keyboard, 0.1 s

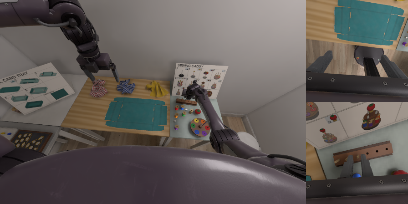R 293 733 496, 11 94 32, 95 0 -32, 17. L -229 358 349, 0 100 0, 100 0 -5, 110. Base. Camera 821, 0 85 52, 100 0 0

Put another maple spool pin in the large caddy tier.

R> d1 f4 w1 e1
